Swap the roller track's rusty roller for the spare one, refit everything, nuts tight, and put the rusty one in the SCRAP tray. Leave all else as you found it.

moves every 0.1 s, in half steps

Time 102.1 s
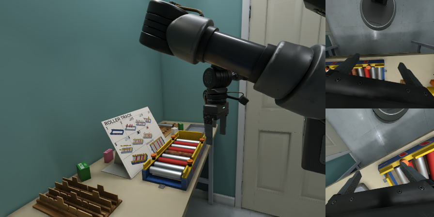C511 R572583497500600500435500424110e630494499 L547557391500600500435500424110e503472351

hold
R500494500 L500494500
R500482500e500482500 L500482500e500482500
R500464500e500464500 L500464500e500464500
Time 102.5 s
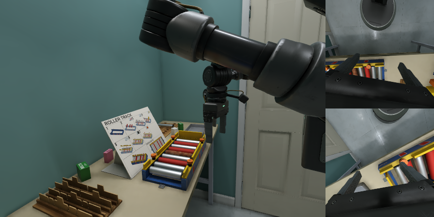C511 R572581497500600500435500424110e630493499 L547554391500600500435500424110e503471351

R500450500e500452500 L502450499e500452500
R502442499e502448499 L502442499e502448496
R502448499e502452499 L500448500e501452497
R500454500e500456500 L500456500e500456500
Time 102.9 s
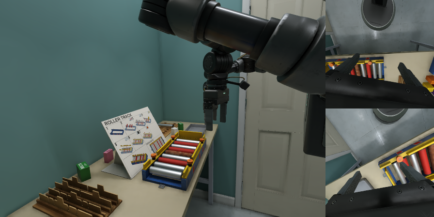C511 R572570497500600500435500424110e630483499 L547544391500600500435500424110e503461350

R500458500e500458500 L500460500e498458501
R498458501e500456500 L500458500e500456500
R500466500e498462501 L500466500e499462503
R499480498e498474501 L502480499e498476505
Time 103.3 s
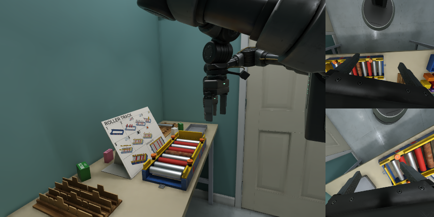C511 R572563497500600500435500424110e630475499 L547536391500600500435500424110e503453350

hold
R500500500
hold
hold
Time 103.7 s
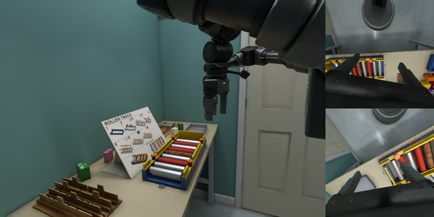C511 R572563497500600500435500424110e630473499 L547536391500600500435500424110e503452351

R502498499
B500500499
B500500493
B500500483
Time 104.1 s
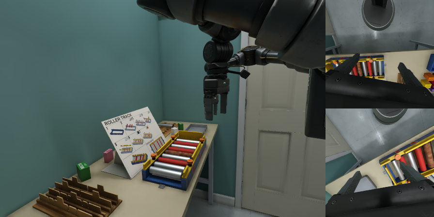C511 R574562497500600500434500425110e631473499 L547536392500600500434500425110e503451352

B500500472
R504500502 B499500462
L504498502 B499500453
R505500502 B499500445
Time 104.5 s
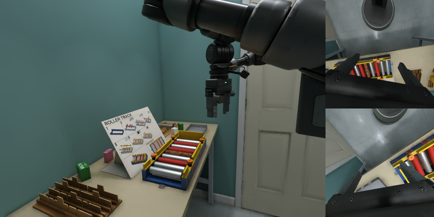C511 R592562504500600500426500433110e646473499 L553536402500600500426500433110e504451366

B500500437
B499500431
R503500501 L501500502 B499500426
B499500423
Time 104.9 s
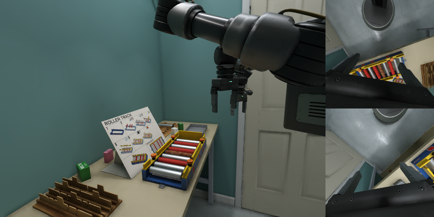C511 R625563509500600500413500450110e676473493 L565536418500600500413500450110e509451392

B499500419
B499500420
B499500420
R499498498 B499500421
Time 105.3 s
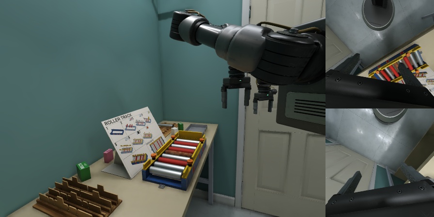C511 R664562507500600500404500472110e709473479 L584536433500600500404500472110e523451420

B499500424
B499500429
B500500436
R497498499 B500500442
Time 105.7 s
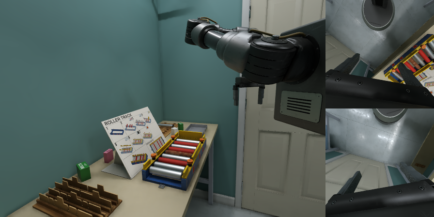C511 R696562497500600500400500493110e735473460 L602536441500600500400500493110e541451443

B499500451
B499500460
R496498500 B500500470
B500500480
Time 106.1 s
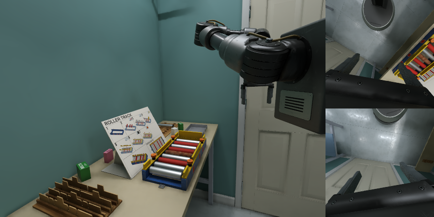C511 R711562490500600500400500504110e748473447 L612536444500600500400500504110e553451454

L496500500 B500500490
R496500500 B504500496
B513500498
B525500496
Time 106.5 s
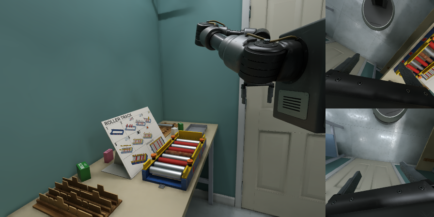C511 R713562491500600501400500505110e750473447 L613535447500600500400500505110e555451458

B536500492
B546500490
R503506510 B554500488
B560499487
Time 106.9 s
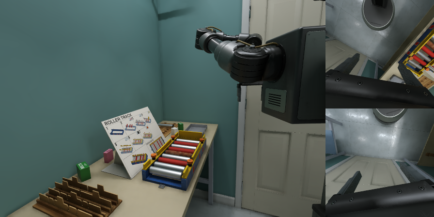C511 R719562511500600500400500509110e753473463 L618536470500600500400500508110e559451479

B562499486
B563499487
B562499488
B559499488
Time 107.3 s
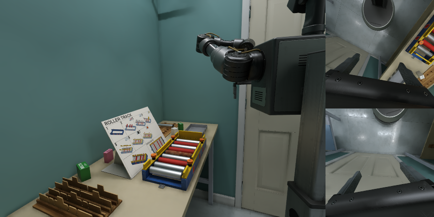C511 R727562534500600500401500513110e760473484 L624536497500600500401500513110e566451509

B551500490
B543500491
B533500492
B522500494
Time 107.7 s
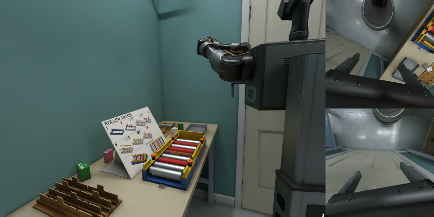C511 R733563550500600500401500515110e765473500 L629536515500600499401500515110e572451530

B511500498
B503500502
B500500508
B501500516
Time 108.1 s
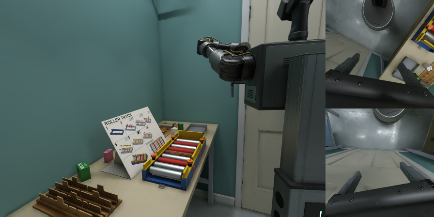C511 R732562551500600500401500514110e765473503 L629536516500600500401500514110e572451532

B503500524
B504500531
R496502505 L498502504 B504500538
B505500544
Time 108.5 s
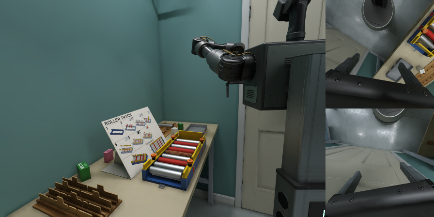C511 R718563562500600500400500504110e757473515 L619536516500600500400500504110e562451527

B506500549
L496498498 B506500555
R498500501 B507500560
B508500566
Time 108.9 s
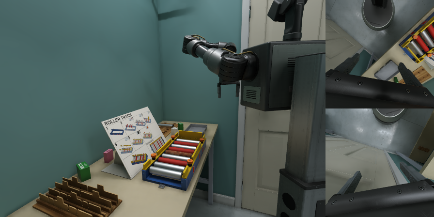C511 R693562575500600500401500487110e740473535 L603536513500600500401500487110e546451515

B509500570
B509501575
B509501577
B509501579
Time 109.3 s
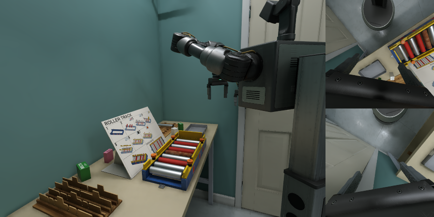C511 R657562586500600500406500465110e713474558 L583536506500600500406500465110e528451495

R499498498 B510501582
B510501583
B510501585
B510501585
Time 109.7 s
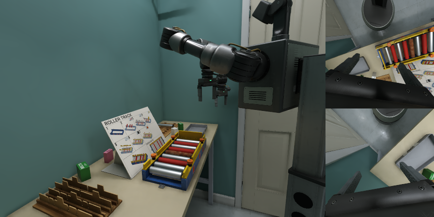C511 R615562589500600500418500443110e677474575 L564536493500600500418500443110e513451469

B510501585
B510501584
B510501581
B510501580
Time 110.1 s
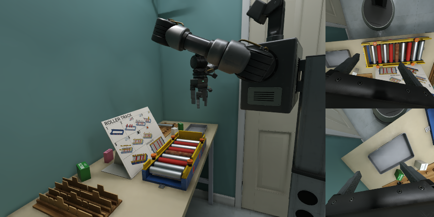C511 R574562581500600500435500424110e637473583 L549536475500600500435500424110e505451439

B509501577
B508501574
B508501571
B508501566
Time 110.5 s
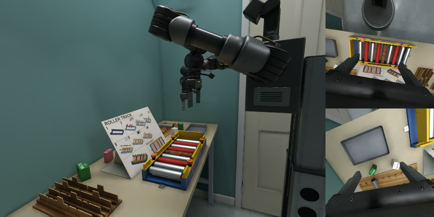C511 R541562565500600500453500412110e601474581 L539536456500600500453500412110e505451411

B507501560
B507501555
R504500502 B506501549
B505501542
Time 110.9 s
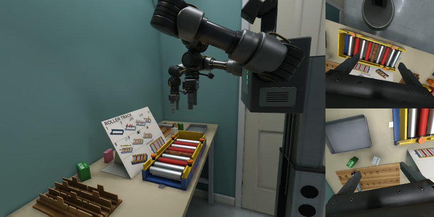C511 R519562550500600500467500405110e575473574 L535536442500600500467500405110e508451391

B504501537
B503501531
L501500502 B503500523
B502500516
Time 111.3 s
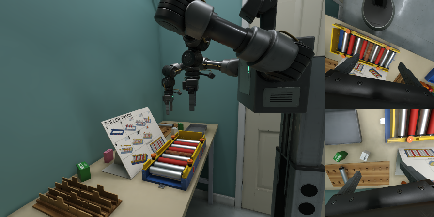C511 R509562541500600500476500403110e561474569 L534536434500600500476500403110e512451380

R502500503 B501500509
hold
hold
hold
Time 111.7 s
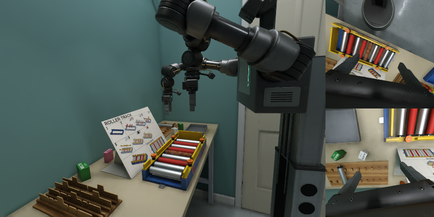C511 R508562540500600500477500403110e559474568 L534536434500600500477500403110e512451378

hold
L500500500
hold
hold
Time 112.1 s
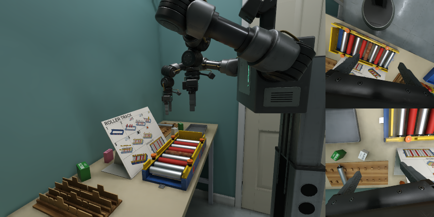C511 R508562540500600500477500403110e559474568 L534536434500600500477500403110e512451379

R514506485500492500460 L499512498500498500460e502496499
R530514464500480500460 L498526492500494500460e503494498
R552524438500466500460 L494548485500490500460e502496499
R566532419500456500460 L491566480500488500460e491516500
